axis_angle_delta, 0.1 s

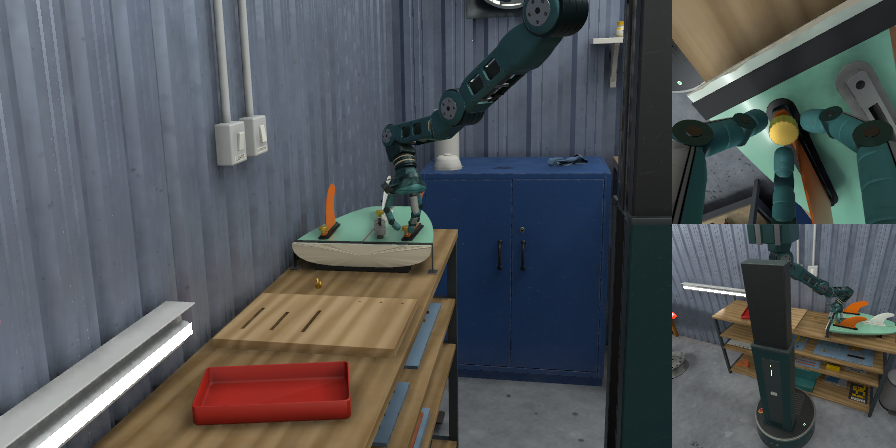R 434 -299 119, 3 -3 -100, 50 -86 4, 32, tips 0 -24 153, 21 12 152, -21 12 153. Base. Camera 202 1680 587, 21 -95 -22, -98 -20 -4

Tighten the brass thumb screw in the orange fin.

position: 0.0 0.1 0.1; rotation: -0.02 0.03 1.00 27.0; gripper: 3.3; index: 0.0 0.1 -0.1; middle: 0.0 0.0 0.0
